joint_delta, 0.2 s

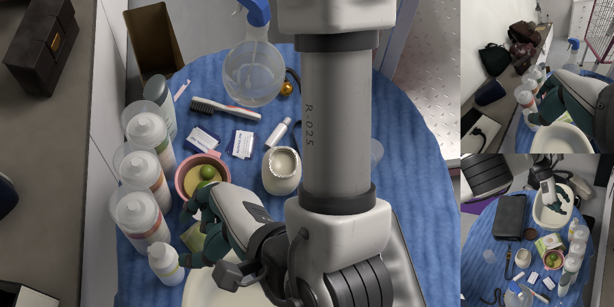R joints 70 71 47 84 -89 89 -152, 644 -660 264, 5 -62 -78, -99 10 -14, 24, tips 15 20 124, 15 74 125, 6 43 74, -10 40 66. Camera 799 -630 880, -38 5 -92, 14 99 0

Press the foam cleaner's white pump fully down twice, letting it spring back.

R496485504524514507516501t500499501i500500500m500500499r500500500
